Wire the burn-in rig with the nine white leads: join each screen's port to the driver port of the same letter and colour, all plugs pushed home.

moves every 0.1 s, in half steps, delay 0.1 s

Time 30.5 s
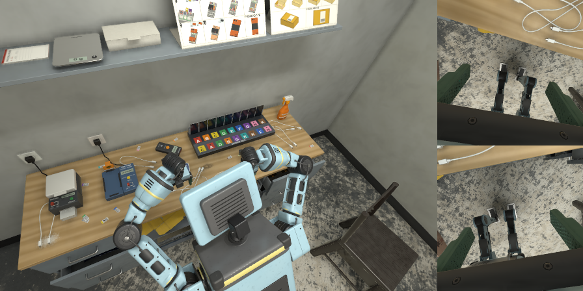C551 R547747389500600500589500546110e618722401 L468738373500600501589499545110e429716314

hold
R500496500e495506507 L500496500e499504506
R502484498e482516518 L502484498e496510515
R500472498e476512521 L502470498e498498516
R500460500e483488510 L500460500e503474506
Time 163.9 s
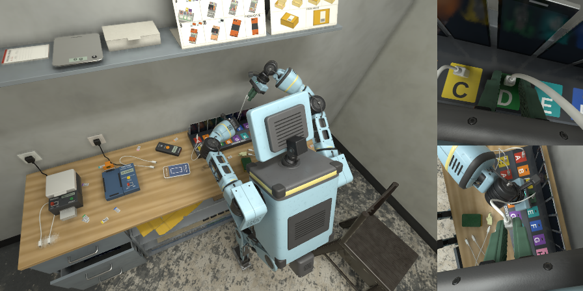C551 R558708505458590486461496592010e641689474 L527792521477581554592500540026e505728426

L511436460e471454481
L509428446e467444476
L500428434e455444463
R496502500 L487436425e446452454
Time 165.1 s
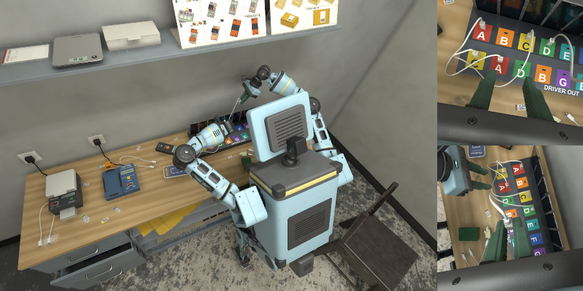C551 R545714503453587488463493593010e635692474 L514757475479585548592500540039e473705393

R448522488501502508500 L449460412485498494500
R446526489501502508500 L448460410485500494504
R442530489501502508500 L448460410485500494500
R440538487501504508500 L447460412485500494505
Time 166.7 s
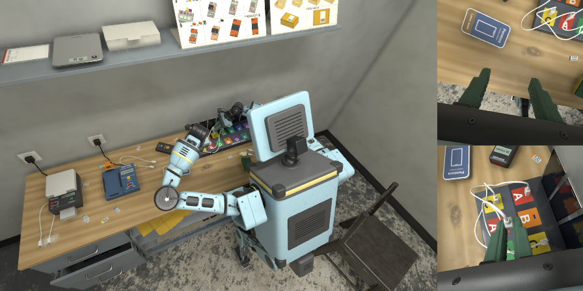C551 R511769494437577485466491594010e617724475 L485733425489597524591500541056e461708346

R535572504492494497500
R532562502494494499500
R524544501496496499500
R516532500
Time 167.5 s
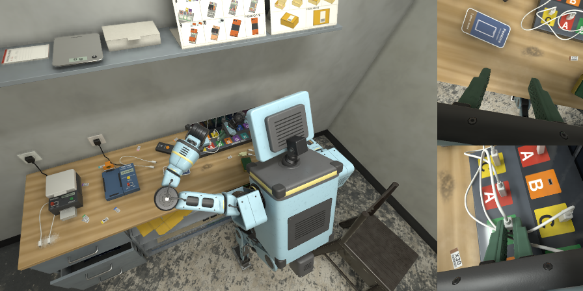C551 R520791494441577476461499592010e623737477 L485733425489597524591500541056e461708347

hold
R504504500496498500500
R510510499494496503500
R508514501
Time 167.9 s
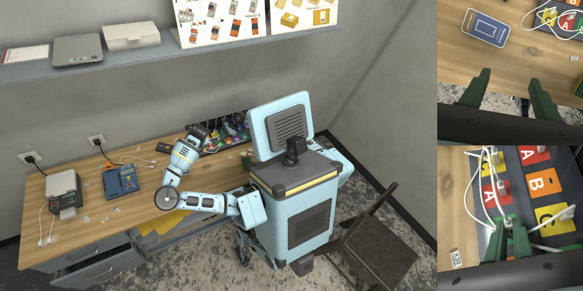C551 R520791494441576474460500592010e623738477 L485733425489597524591500541056e461708347

R502512500
R496508497
R491510495
R489512493
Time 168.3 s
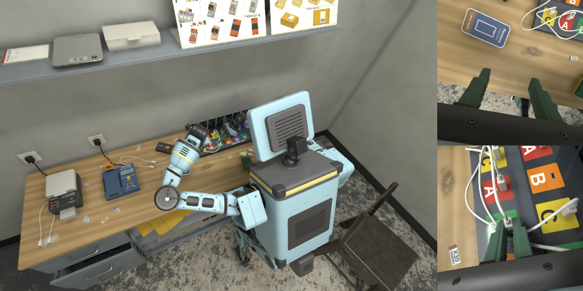C551 R521793494440575473459500591010e624739478 L485733425489597524591500541056e461708347

R491516493
R500520500
R504528503
R504540503
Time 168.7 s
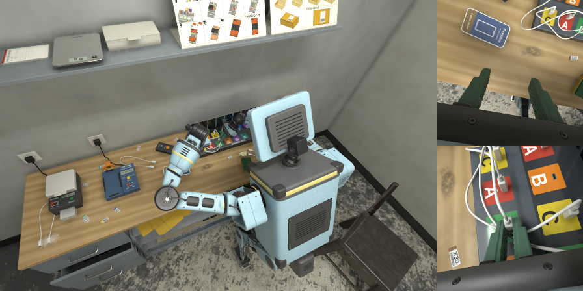C551 R521793494440575473459501591010e623740477 L485733424489597524591500541056e461708347

R502552502
R502552502
hold
hold
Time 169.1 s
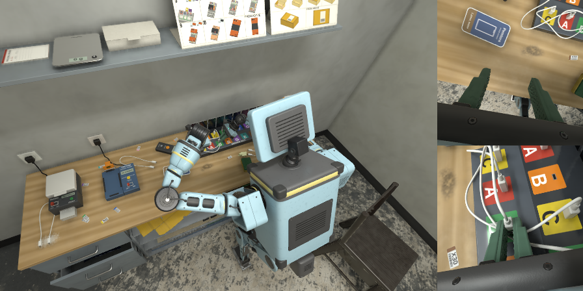C551 R521794494437572472459500591010e624742477 L485733424489596524591500541056e461708346

hold
R502548502
R502550502
hold
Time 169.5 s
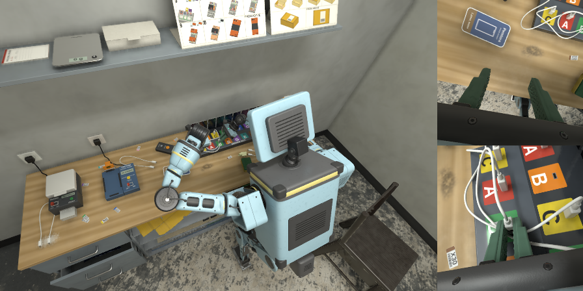C551 R521795494437573472459500591010e624742477 L485733424489596524591500541056e461708347

hold
R502554502
R502556502
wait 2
R502528502
R500504500
R500498500
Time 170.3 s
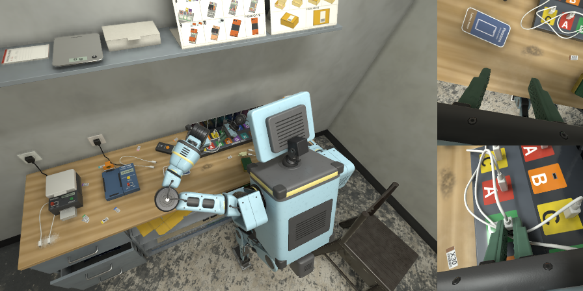C551 R521795494438573472459500591010e624742477 L485733424489596524591500541056e461709347

hold
hold
hold
R500498502500500500510
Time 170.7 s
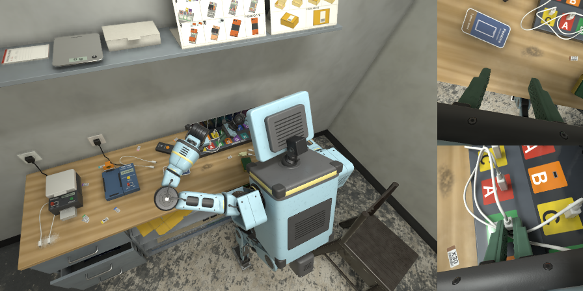C551 R521795494440575473459501591010e623740477 L485733425489597524591500541056e461708347

hold
hold
hold
hold
hold
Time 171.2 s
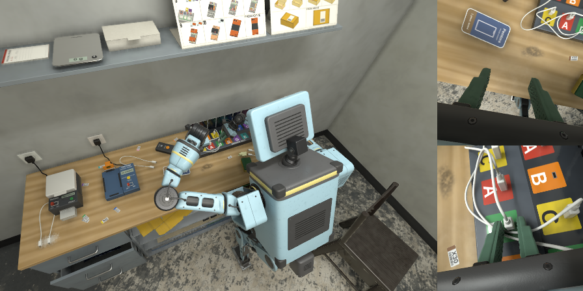C551 R521794494440575473459501591020e623740477 L485733425489597524591500541056e461708347

hold
hold
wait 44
R502494502500500500503
R506486503500500500505
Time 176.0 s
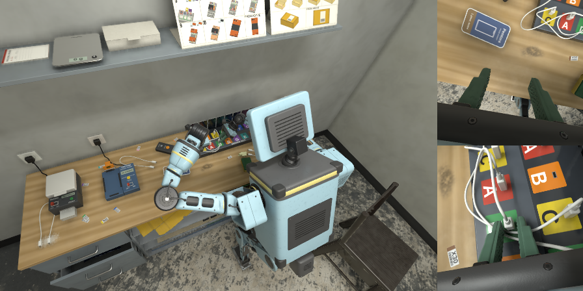C551 R521794494440575473459501591020e623740477 L485733425489597524591500541056e461708347

R511468505
R515450506
R519430508
R527420507502498500500
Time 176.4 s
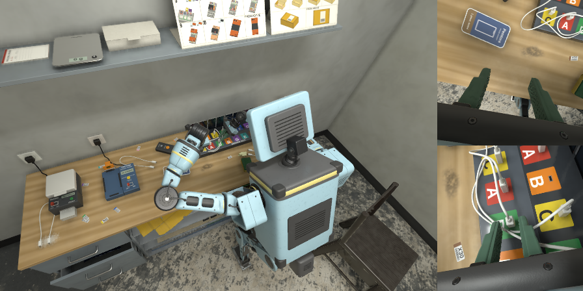C551 R523788495440575473459501591025e626736479 L485733425489597524591500541056e461708347

R539422505504496498500
R551430502503494496505
R568444500505492493500e562448514
R583456500507490493507e570456515
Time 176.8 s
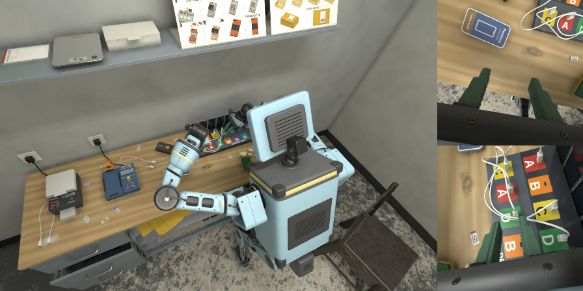C551 R531771496442577473457499590026e635726482 L485733425489597524591500541056e461708347

R595462500509488493500e580464512 Le500500500
R598468498509488491500
R599464500509488491500
R600472498507488489506
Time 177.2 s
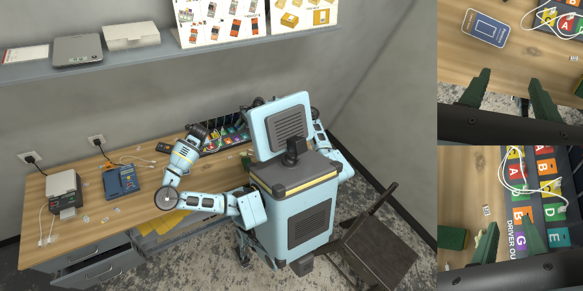C551 R551762496449582474450496587033e652717485 L485733425489596524591500541056e461708347

R600468498507486491500
R598468498507486491500
R599468500507486491500
R599468500507486489505
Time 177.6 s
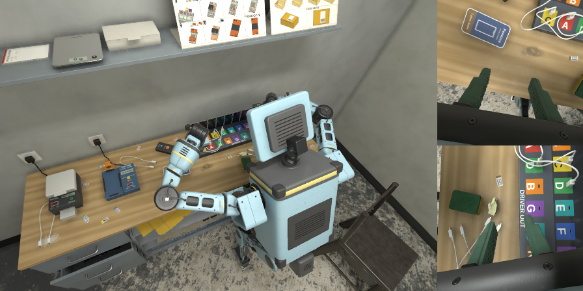C551 R573755495457587475442495581039e670712483 L485734425489597524591500541056e461708347

R601468500507486489500
R600468498507486491503
R600468498507486491500e563484474
R601466500507486489503
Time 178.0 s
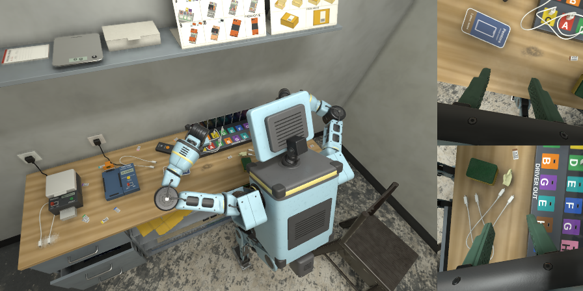C551 R595748495466591476434495575047e685709479 L485734425489597524591500541056e461708346

R599466500507486489500
R599466500505486489503
R599468500505486489500
R596470498505486491500
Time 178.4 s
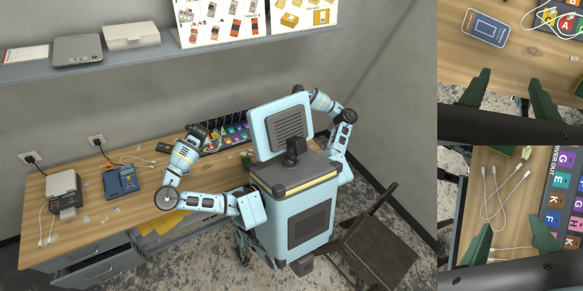C551 R617741494475594477426497567053e698708472 L485733425489597524591500541056e461709347

R585472500503488492500
R570478499503490492500
R550484500503492494500
R532490500501496496503e513492488
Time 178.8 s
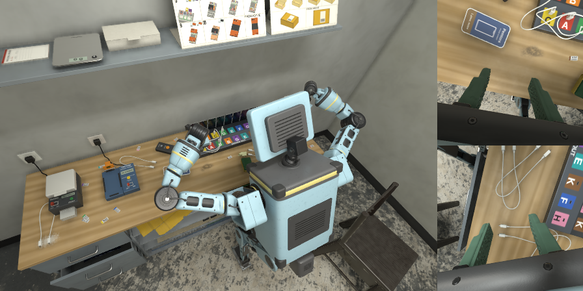C551 R635735494483596478420499560053e707708466 L485733425489597524591500541056e461709347

R516494500e507494493
hold
hold
hold
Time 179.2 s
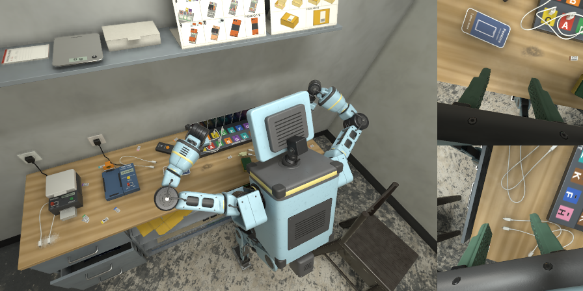C551 R640733493485597479419500559056e708708465 L485733425489597524591500541056e461708347

hold
hold
R500490500
R500478500
R498468500
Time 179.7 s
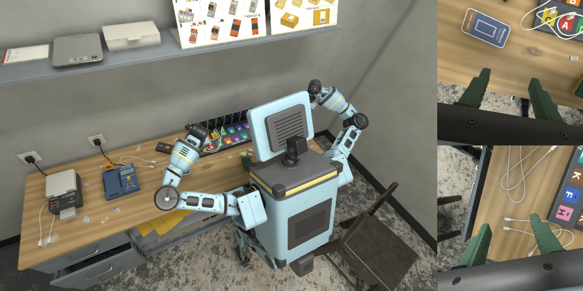C551 R640732494485597479419500559056e708708465 L485733425489597524591500541056e461708347

R498466500
R500468500
R502474500
R500486500
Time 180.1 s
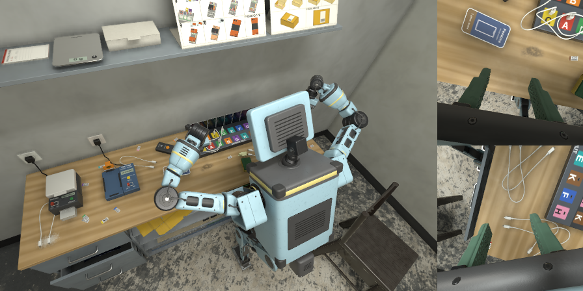C551 R640725494485597479419500559056e706705465 L485733425489597524591500541056e461708347

hold
hold
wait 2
R498500500500498502500
R494500497499496506500
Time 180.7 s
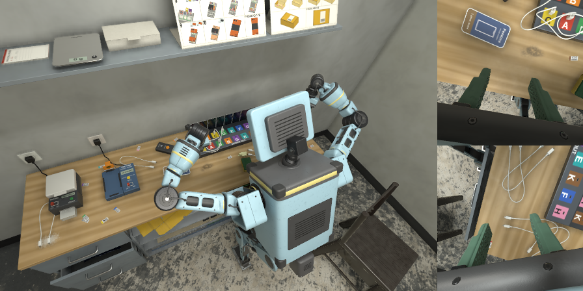C551 R640724494485597479419500559056e706704466 L485733425489597524591500541056e461708347

R487500496499496508500
R483500494499496512500
R477498491498496516500e505500495
R472496489497494521500e507502495
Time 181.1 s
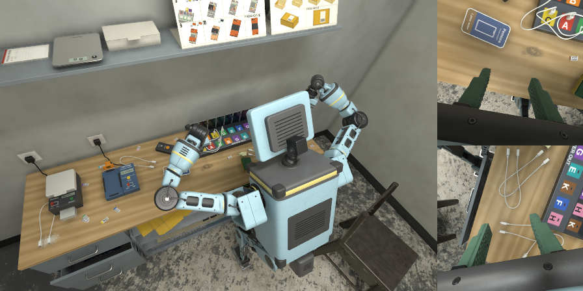C551 R637724492478595478417494556056e706705466 L485734425489597524591500541056e461708347

R468492486499492524500e509506495
R464490484499492526500e509506495
R462488483498492531500e511510495
R457484481496492533500e511512495
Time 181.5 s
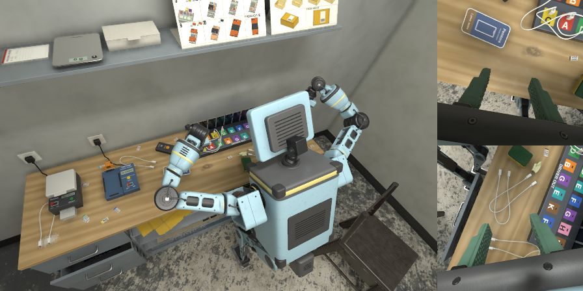C551 R629722489462589475417480552056e708706464 L485733425489597524591500541056e461708347

R455478479497494537500e511512495
R453470478495494541500e513510492
R455464477495494543500
R455460477495496543500
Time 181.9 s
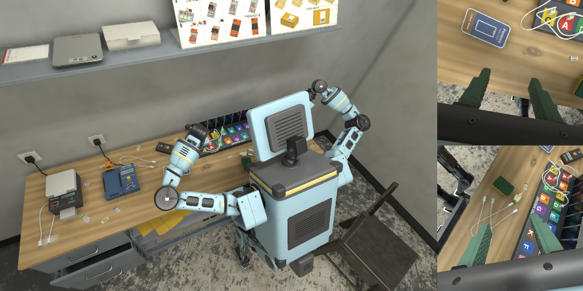C551 R619717485440574470423458548056e711708463 L485733425489597524591500541056e461708347

R457452479496500547500
R459442481496502549500
R464436484494504549500e518510486
R470432490494508549500
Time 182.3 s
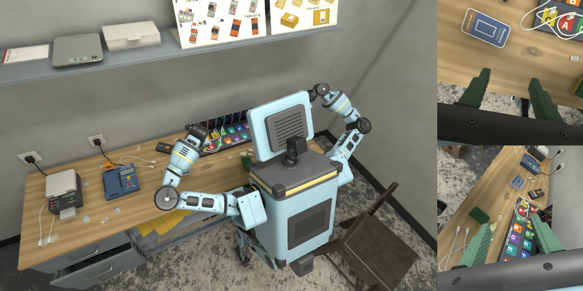C551 R610705480418548468442435550056e714712461 L485733425489597524591500541056e461708347

R477428495492512551500
R484428502492514549500
R491426511490518548500
R498426518490522548500e522512479
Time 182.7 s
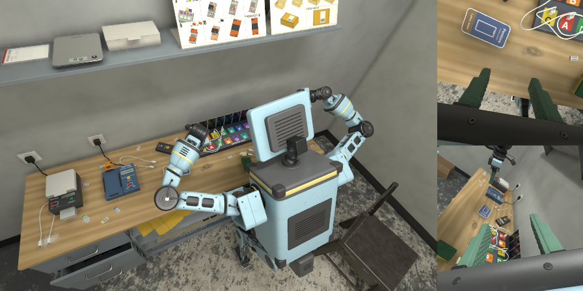C551 R605689480404513475474422557056e718715458 L485733425489597524591500541056e461708347

R507430525488526546500
R514438534485530542500
R522446544482534536500
R530456551480536533500
